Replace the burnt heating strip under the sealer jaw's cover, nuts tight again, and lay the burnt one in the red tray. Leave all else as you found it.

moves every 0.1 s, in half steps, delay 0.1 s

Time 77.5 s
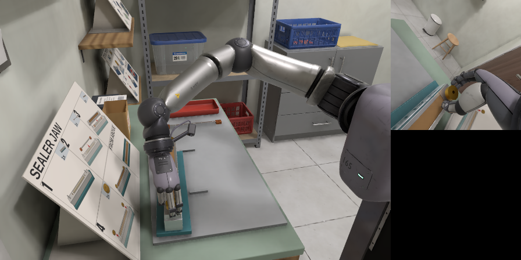C530 R485613363500600500513500401037t512514605i520564605m506564606r492534555e529550436

R503498496
R500500498500502500500
hold
hold
R502498498500498500500t500504500i500496500m500495500
R502498498500496500500t500505500i500495500m500494500
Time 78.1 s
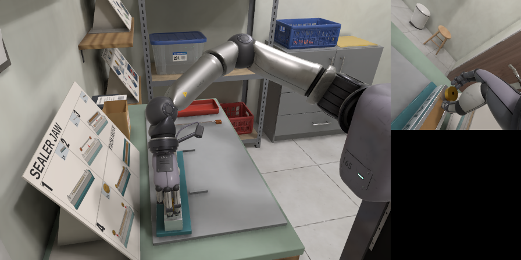C530 R485613363500600500509500400037t512514605i520564605m506564606r492534555e529550437

R502498498500492500500t500505500i500495500
R502498498500488500500t500505500i500495500m500495500
R502498498500478500500t500504500
R500500498500460502500t500501500i500499500m500498499
R500500500502422502500t501507498i499497499m499495498r500500499
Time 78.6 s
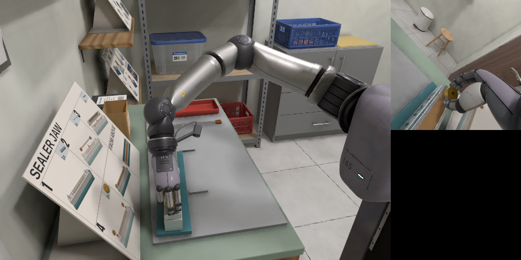C530 R485613363500600500515500401025t513520605i520557605m506558606r492534555e529551437

R500500500502386502500t501515496i499493498m499492497r500500498
R500498498502360500500t501520494i498491497m499490496
R500498498500348498500t500518494i499491497r500500498
R500498498500344498500t500519494i499489497m500488496r500500498
R502498498500344498500t499518494r500500498
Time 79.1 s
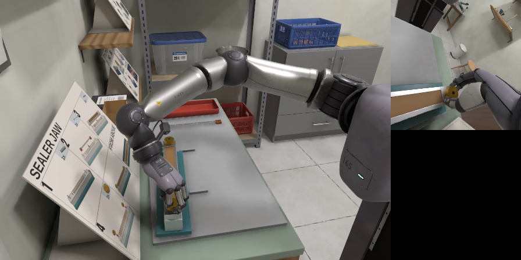C530 R484613363499600500586501448021t514523604i520556605m504557605r492534553e520559414

R502496498500344500500r500500498
R502496498502344500500r500500498
R501496496502344502500t499517495i498492498m500490496r500500498e517460422
R501496496502344502500t498515496i499494499m500492497r500501498e524430443
R501496496502344502500t498512497i499495499m500493498r500501498e529412466
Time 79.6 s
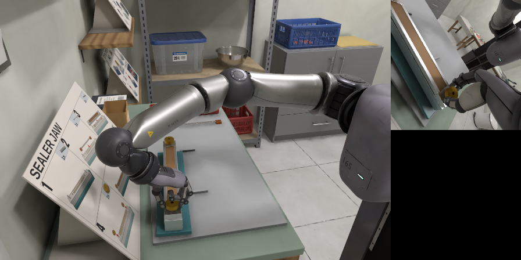C530 R484613363500600498585501553021t514522604i520555605m505556605r492534550e521556395

R500496498502344500500t497510497i499495499m500494498r500501498
R500498498502342500500t497508498i499496499m500494498
R502496498502342500500t496506498i499497499m500495498r500501499
R502496498500342502500t497505499
R503496496500344502500t498507498
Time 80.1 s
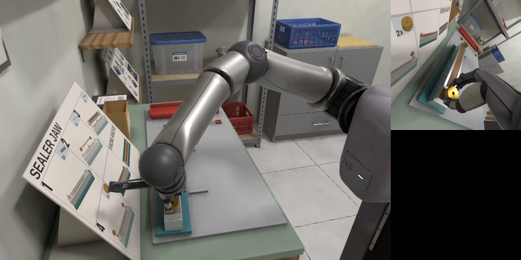C530 R484613363501600500490500599022t512521604i520555605m505557606r492535547e526540398

R505496497500344502500t499511497i499495499m500493498
R505496497500344500500t500516495i499494498m500492497
R504496499500344500500t501517495i499493498m500491497
R504498499500344500500m500490496
R504498501500344500500
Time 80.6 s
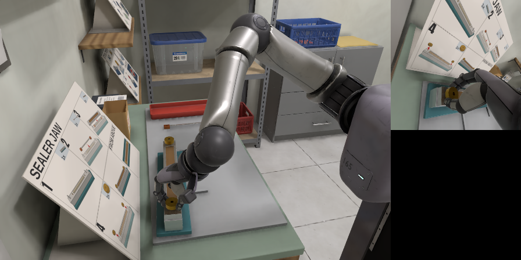C530 R484612362501600500406501534021t511522604i520554605m505557606r492536547e531533420

R504496501500352500500
R502492500500394502500
R502486500498442502500
R500482500
R500478498t501513497i499496499m500492497r500501499
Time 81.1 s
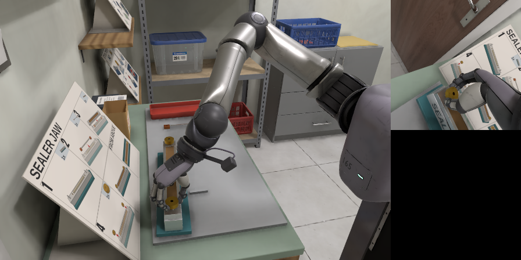C530 R485612362500600501409500458021t511522604i520554605m505557605r492536547e535536434

R500476498t501510498i500497499m500493498
R500476498
R502482498t501510498
R502488498t501511497
hold
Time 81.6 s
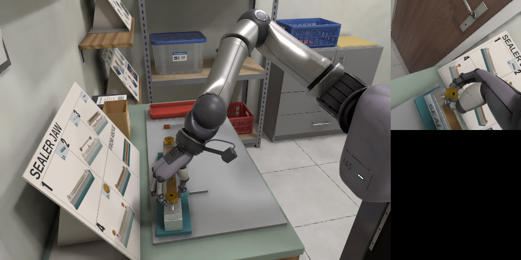C530 R485607362500600500410500456022t511521604i520555605m505557606r492537546e536535436

Rt502513497i499496499m500492497
hold
Rt502514497i499495499m500491497
R504498499500508500500
R508498501500522500500
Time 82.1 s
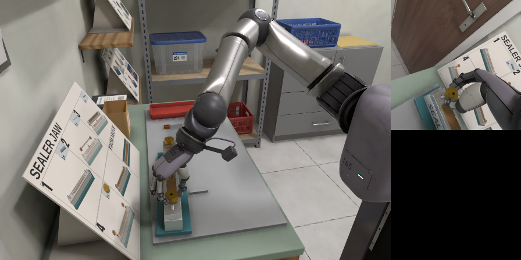C530 R485607362500600500410500456021t512522604i520555605m506557606r492537546e536535436

R520498503500550500500t501511497i499496499m499493497
R534498505502582500500t501509498i499497499m499494498
R548498507502612500500t500507498i499498499m499495498
R553496508502632500500t500506498r500500501
R555500508502644502500t500507498
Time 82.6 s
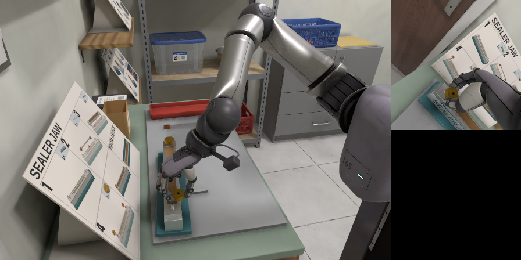C530 R490607364501600500400501503022t512521604i520555605m505557606r492537546e536528425

R555508510502648502500t501511497i499496499m500493497r500499501
R549530507502640500500t501518495i499493498m500490496
R538558505502626500500t502520494i499491498m500489496
R524586503502608498500t501520494
R512602502502592500500t501520494
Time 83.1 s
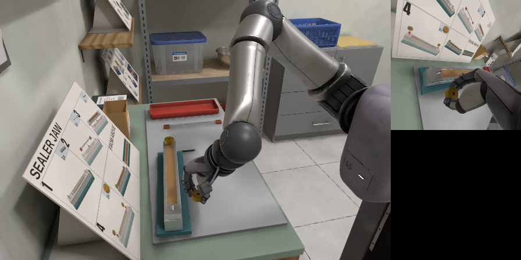C530 R500613365500600500447501585021t512522604i520554605m505556605r492536547e531531404

R506594499500568500500t501519494r500501499
R502574498500542500500t501517495i499494498m500490496
R502544498500520500500t501514496i499495498m500492497
R502522500t501511497i499496499m500493498
Rt501510498i499497499m500494498
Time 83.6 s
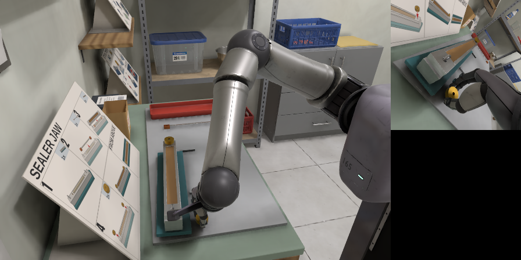C530 R500629365501600500483500599021t512522604i520554605m505557605r491537547e526541397

Rt501509498m500493498
hold
hold
Rt500505499i500498500m500497499
R502496498t499500500i500500501m500501500
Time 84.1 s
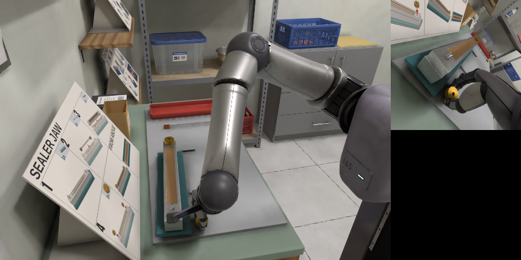C530 R500629365501600500484500599022t512521604i520555605m505556606r491537547e526541397

R502494498t500499500i500502500m500502500
R502490498t500497500i500503500m500503500
R500478500500506502500t500496500i500504500m500504500
R500460500500512500500t500493500i500508500m500508500r500499502
R500430500500522500500t500486500i500516500m500515500r500498505
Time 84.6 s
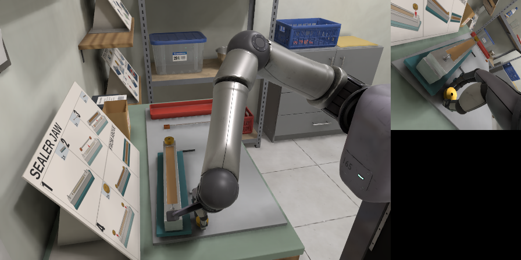C530 R500626365500600500486500599032t512517604i520560606m505562606r492536547e527539398

R502406502500532500500r500498506
R499392510500552500500i500510500r500498506
R492396525500574500500m500503499r500499504
R485424546500600500500
R477456563500620500500r500500502
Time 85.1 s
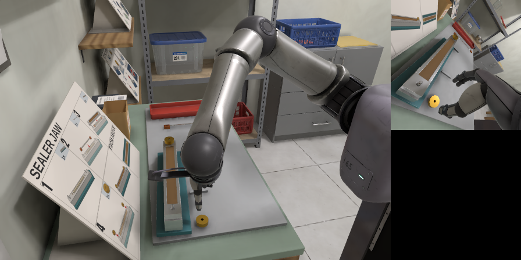C530 R499607369500600499526501597057t512505604i520574606m505575605r492534554e530533403

R473482577500632498500r500500501
R472494583500636498500
R472498585500638498500
R472498585500638500500
R472498583500638500500
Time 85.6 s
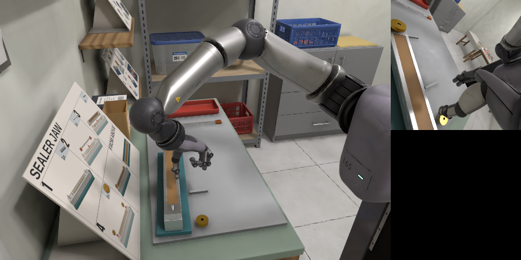C530 R494605384500600499590500543058t512504604i520574606m505575605r492534555e528537413

R472498583500638500500e514530611
R472498583500638500500e524546631
R472500585500638498500e536558641
R472498585500638498500e551556637
R472498585500638498500e565542623
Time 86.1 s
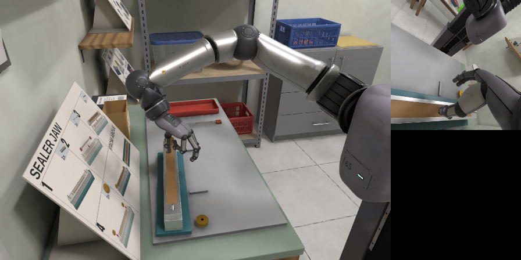C530 R488605401499600499585500448058t512504604i520574606m505575605r492534555e531544436

R474496583500638500500e579526610
R474496581500638500500e587520599
R474498581500638500500e592516588
R472498581500638500500e592518578
R473502575500632500500
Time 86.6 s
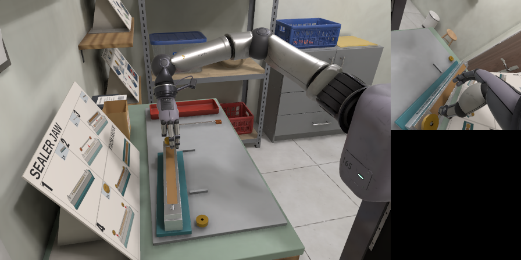C530 R481605421500600501493501400058t512504604i520574606m505575605r492534555e551551462

R477506563498620500500
R484514540498594502500
R493520519498566502500
R497516506500536500500
hold
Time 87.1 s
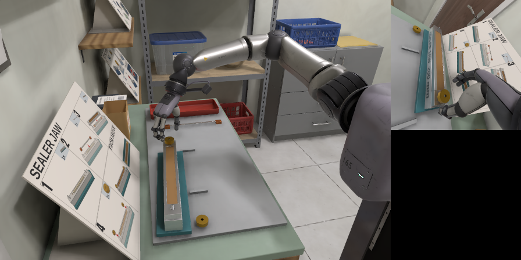C530 R478608430500600500435500424058t512504604i520574606m505575605r492534555e562554469

R500502498
hold
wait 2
R502512498t501509500i500493500m500492500
R502526498t501512500i500489500m500488500
R504532499t500512500i500489500m500488500
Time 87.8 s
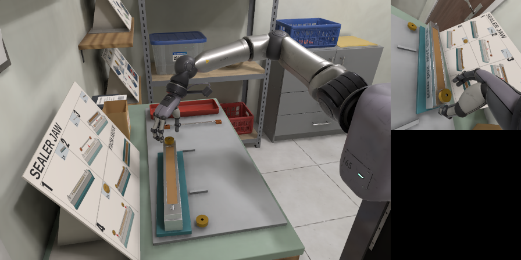C530 R478609430500600500433500425055t512505604i520573606m505573605r492534555e562554469

R502528498t500511500i500488500m500488500
Rt500509500i500494500m500495500
Rt500503500i500494500m500495500
Rt500499500i500498500m500499500
R500500498t500504499i500496499m500497499r500500499
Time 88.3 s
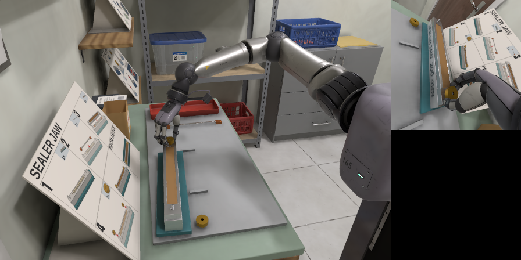C530 R478614430500600500433500425026t513519605i520557606m505558605r492534555e562556469

Rt501509498i499495499m500496499r500500497
hold
R502500498500496500500t500510498i499496499m500496499
R500500498500488500500t500511497i500495498m500495498r500500498
R500500498500474500500t500513497i500494498m500494498r500500498
R500498498502458500500t501515496i499492498m499492498r500500498
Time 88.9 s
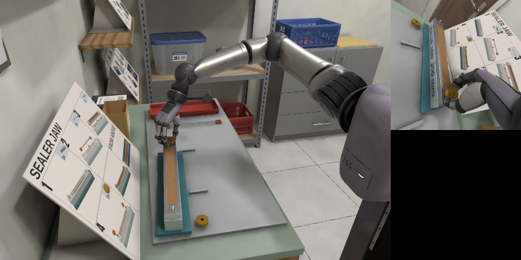C530 R479614430500600500438500422022t513521604i520556605m506557605r492534551e561556469

R502498500502422500500t500515496r500500498
R502498500500388500500i499492498r500500498
R500500500498362500500t500516496i499491498m500491497r500501498
R500498498498352500500t500517495i499489497m500489496r500501498e389508415
R500498498498348500500t500518494
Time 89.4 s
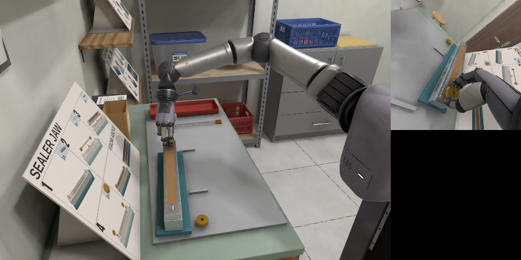C530 R479614430500600501508501400021t513523604i520556605m505557605r492535548e546555459

R500500498498348500500t500516495m500490496r500501499
R500500498500346500500t500514496i499491498m500492497r500501499
R500500498500348500500t499512497i499493498
R500498498502348498500t499512497m500493498r500501499
R500498498502348498500t499511497i499494498m500494498
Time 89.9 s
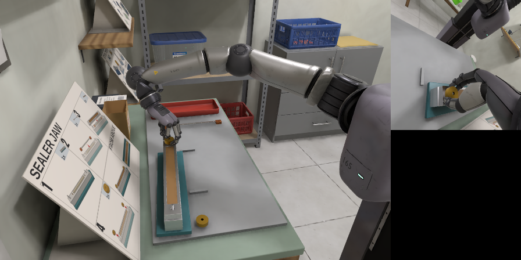C530 R478614430499600499592501460022t513521604i520555605m505556605r492536547e528558440

R499498496502348498500t499511497i499495498m500495498e485466449
R499498496502346500500i499495499
R500498498502346500500t499513496m500494498e515436492
R500498498502346500500t499518495i498491498m500491497
R500498498502348500500t499519494i498489497m500490497
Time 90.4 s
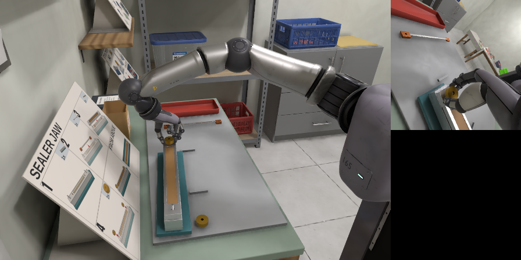C530 R478614430500600499579501562022t514522604i520555605m505556605r492536547e528549434

R500498498502348500500t499520494
R503498496502346500500t499519495
R503498496502346502500t500518495i499491497
R503498496500346502500t500516496i499492498m500492498
R503498496500348502500t499512497i499494499m500494498
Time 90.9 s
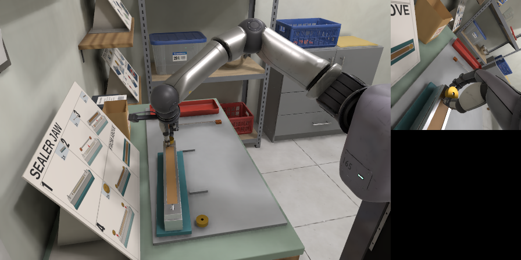C530 R478614430501600500493500600021t513521604i520554605m505556605r492536547e536541443

R505498497500348500500t499510498i499496499m500495499
R505498495500348500500t499507498i500497499m500497499e599554609
R505500497500348502500t499506499i500498499m500498499r500500501
R505500497500356502500t498504499i500499499m500498499r500499502
R505498497499394504500t498505499i499498499m500497499r500499503
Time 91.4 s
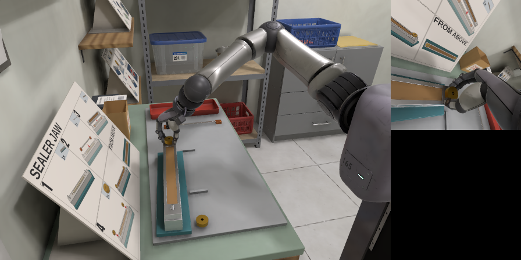C530 R478614430502600500405502532023t513520605i520556605m506557605r492536547e559550466

R503498496499440504500t498509498i499495499m500495499
Rt499513496i499492498m500492497r500500501
Rt500519494i499489497m499489496r500500499
Rt500518495i499491497m499490496
Rt500516496i498492498r500501498
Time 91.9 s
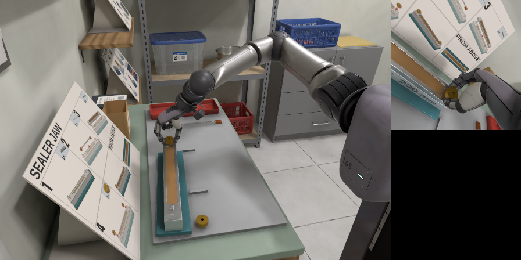C530 R478614429500600500400500507021t512522604i520555605m505556605r492536548e563555470

Rt500509498i499496499m500495498r500500499
R502498500500504500500t500501500i500499500m501500500r500500501
R500498500500518500500t500499500i500501500m501502500
R500498498500538500500t500497500i500503500m500503500
R500500498500570500500t500497500i500504500m500503500
R500500498500604500500t500494500i500508500m500505500r500499501e435442444
R500498500500632500500t500496500i500506500r500499504
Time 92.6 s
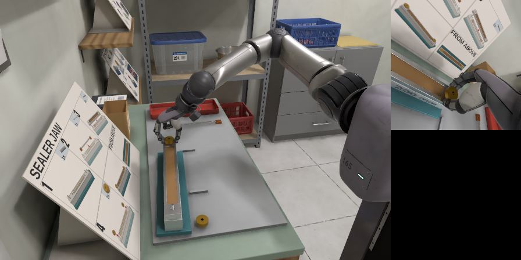C530 R478614430501600500405501531029t512518605i520559605m506560605r492536549e558549465

R498498498502648500500m500503500r500499504
R498498498502654500500r500499504
R498498498502654500500r500499503
R500498498502654500500
R502498498502654500500
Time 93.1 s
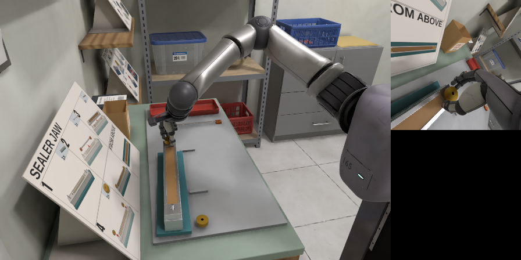C530 R478614430501600499480501598036t512515604i520564605m506564605r492534554e539541445

R503498496502654500500
R503498496500654500500
R504498499500654500500e457544449
R504498499500654500500
R504498499502654500500
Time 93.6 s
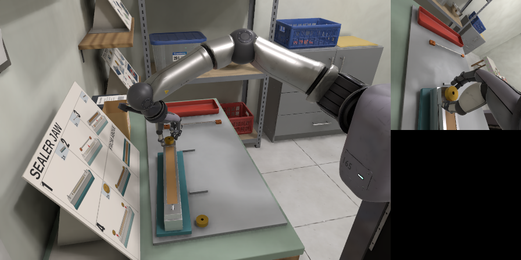C530 R478614430500600499578500562036t512515604i520564605m506564605r492533555e528549433

R503498496500654500500
R502498498500654500500
R502498500500654500500
R504498501500654500500
R504496499500654500500e565504608
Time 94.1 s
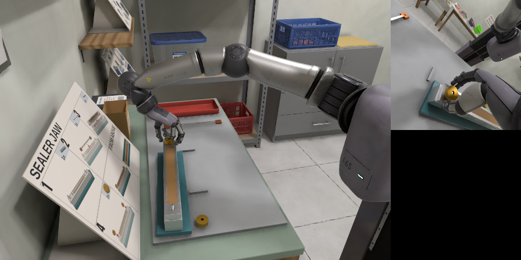C530 R478614430499600500591501458036t512515604i520564605m506564605r492533555e529556439

R505496497500656500500e589508626
R505496497498656500500
R503494496498656502500
R503494494498656502500
R501496492500652502500
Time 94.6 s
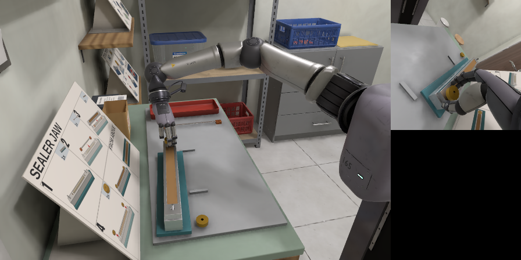C530 R478614431501600501503501400036t512515604i520564605m506564605r492533555e549556462

R501496492499642504500
R499496492497628504500
R499494490495588505500
R499496492495548503500
hold
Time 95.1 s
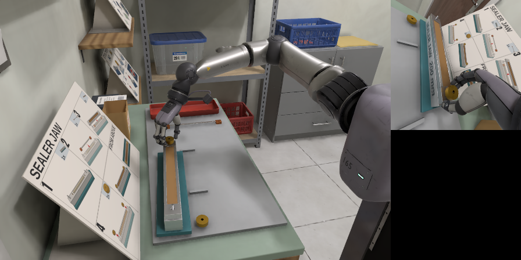C530 R479614430500600501427501432036t512515604i520564605m506564605r492533555e563559471

hold
hold
hold
R502498498500498500500t500505500i500495500m500495500
R502498498500496500500
R502498500500494498500t500505500i500495500m500495500
